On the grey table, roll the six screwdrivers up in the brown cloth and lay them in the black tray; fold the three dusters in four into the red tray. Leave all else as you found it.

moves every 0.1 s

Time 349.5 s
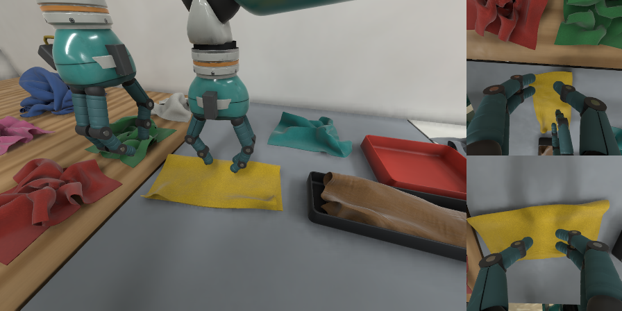C538 R492551310500600500599500483035t500473645i512526646m488526647e563482287 L457538308500600500528500596028t500523645i512478646m488478646e393462274 E500538

R493510493500495500500
R495512494500496500500
R496513496
R497512497500499501500
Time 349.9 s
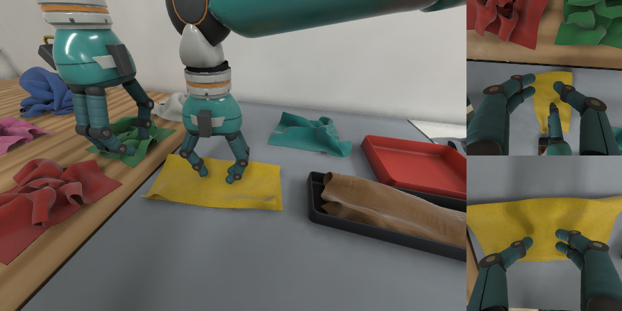C538 R490556307500600500599500488035t500473645i512526646m488526647e561485287 L457538308500600500528500596028t500523645i512478646m488478646e393462274 E500538

R498509499
R500507500
R501505500
R501503500
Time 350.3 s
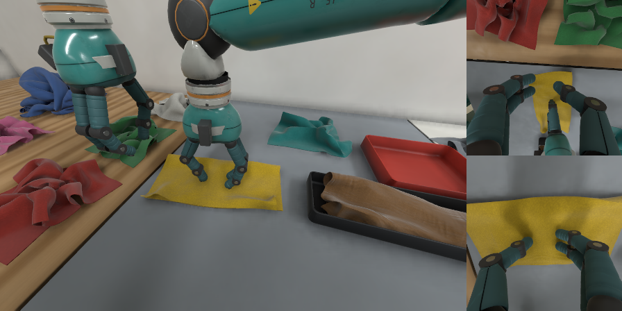C538 R490559307500600500599500488035t500473645i512525646m488525646e561487286 L457538308500600500528500596028t500523645i512478646m488478646e393462273 E500538

R500501500
hold
Ri500501500
Rt500503500i500497500m500496500
Rt500504500i500496500
Rm500495500
Rt500504500i500496500m500496500
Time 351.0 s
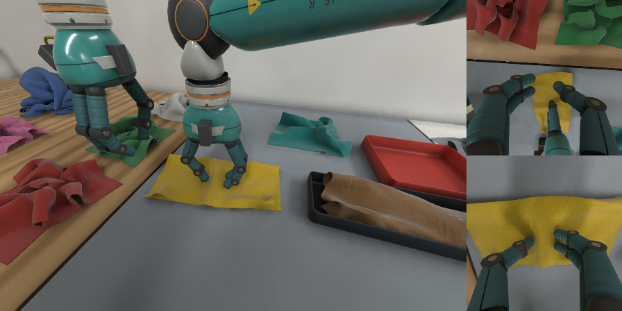C538 R490559307500600500599500488030t500476645i512523646m488523646e560487286 L457538308500600500528500596028t500523645i512478646m488478646e393462274 E500538

Rt500504500i500496500m500496500
Rt500504500m500496500
Rt500504500i500496500m500496500
Rt500504500m500496500
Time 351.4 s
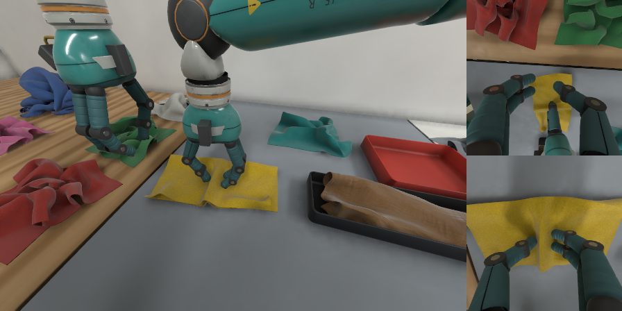C538 R490559307500600500599500488022t500480645i512519646m488518646e560487286 L457538308500600500528500596028t500523645i512478646m488478646e393462274 E500538

Rt500504500i500496500m500496500
Rt500504500m500496500
Rt500504500i500496500m500496500
Rt500504500m500496500
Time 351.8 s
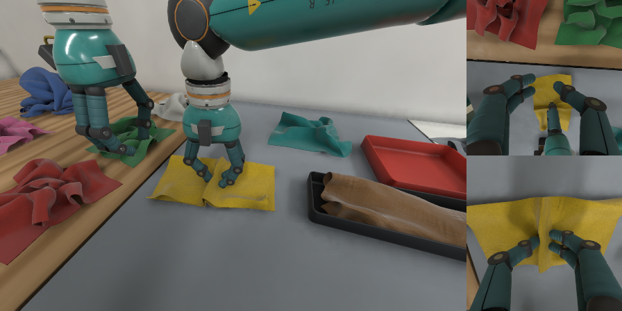C538 R490559307500600500599500488013t500484645i512515646m488514646e560487286 L457538308500600500528500596028t500523645i512478646m488478646e393462274 E500538

Rt500504500i500496500m500496500
Rt500505500i500496500m500495500
Rt500505500i500496500m500495500
Rt500505500i500495500m500495500
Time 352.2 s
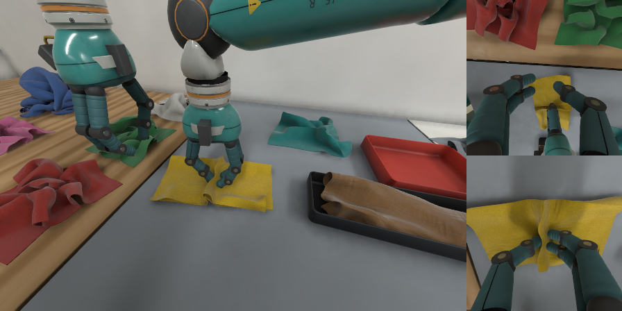C538 R490559307500600500599500488006t500488646i512513647m488510647e561487286 L457538308500600500528500596028t500523645i512478646m488478646e393462274 E500538

Rt500505500i500495500m500494500
Rt500506500i500495500m500494500
Rt500501499i500494499m500493499
Ri500493499m500498499
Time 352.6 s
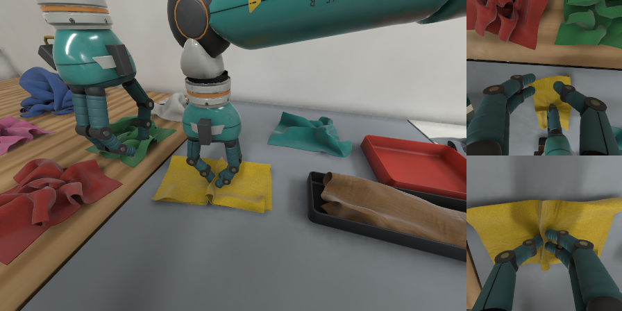C538 R490558307500600500599500488002t500489647i512509647m488507648e560487286 L457538308500600500528500596028t500523645i512478646m488478646e393462274 E500538

Ri500493499
Ri500493499
Ri500493499
Rt500507497i500495497m500493497
Rt500513494i500491495m500489495
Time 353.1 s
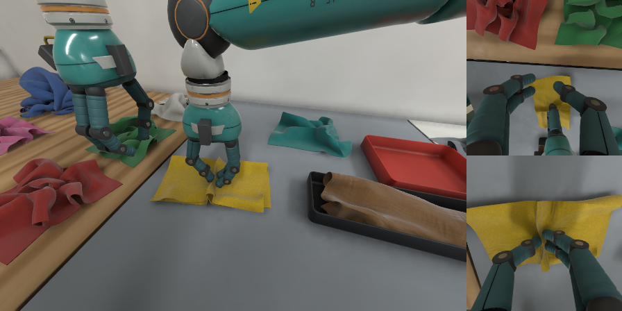C538 R490559307500600500599500488001t500488646i512505648m488508647e560487286 L457538308500600500528500596028t500523645i512478646m488478646e393462274 E500538

Rt500517492i500488494m500486494
Ri500488494
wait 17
R500497500
R500493500
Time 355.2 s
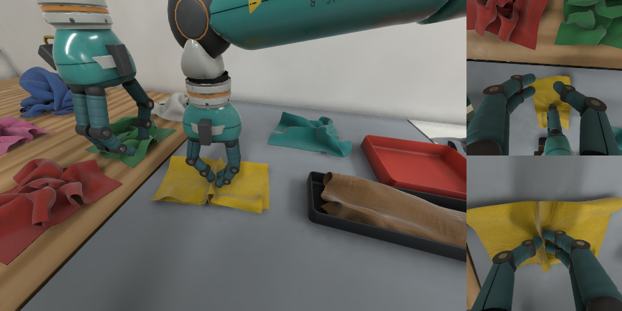C538 R490558307500600500599500488000t500489645i512505647m488506647e561486286 L457538308500600500528500596028t500523645i512478646m488478646e393462274 E500538

R500488500
R500484500
R500482500
R500482500
